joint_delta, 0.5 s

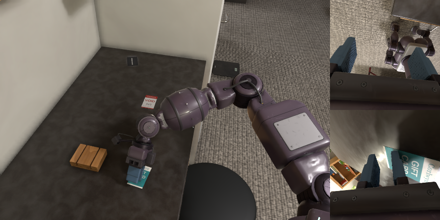R joints -57 129 83 96 139 -53 26, 703 -260 24, 10 64 -76, -10 -76 -65, 24. L joints 66 126 -24 131 -59 80 -141, 510 368 102, 0 0 -100, 0 -100 0, 94. Torso joints 102. Camera 528 200 770, 13 -72 -68, -98 -21 3

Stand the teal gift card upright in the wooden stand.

R516403465587451569607502 L501501503500501502501500
